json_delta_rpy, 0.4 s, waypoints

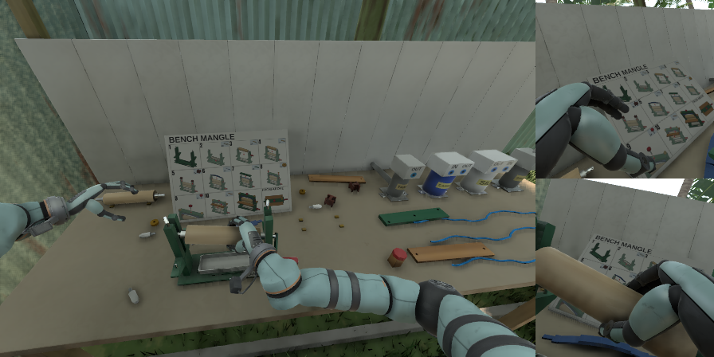R 493 62 134, 48 61 -62, 80 -2 60, 35, tips 15 14 104, 15 64 105, 3 61 105. L 562 333 199, 22 -70 -68, -84 22 -50, 61, tips 13 -2 105, 18 -76 106, 4 -77 105. Base. Camera 135 -5 575, 81 -7 -59, -8 -100 1

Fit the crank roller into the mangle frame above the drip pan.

{"right": {"position": {"x": 0.0, "y": 0.0, "z": -38.0}, "rotation": {"roll": -0.5, "pitch": 0.1, "yaw": -0.3}, "grip": 0.25, "thumb": {"thumb_x": 3.2, "thumb_y": 42.4, "thumb_z": -19.1}, "index": {"index_x": 1.9, "index_y": -27.5, "index_z": -9.5}, "middle": {"middle_x": 1.3, "middle_y": -9.8, "middle_z": -3.1}}, "left": {"position": {"x": 0.1, "y": -0.1, "z": 0.1}, "thumb": {"thumb_x": 0.0, "thumb_y": 0.2, "thumb_z": 0.0}, "index": {"index_x": 0.0, "index_y": -0.2, "index_z": 0.0}, "middle": {"middle_x": 0.0, "middle_y": 0.2, "middle_z": 0.0}}}
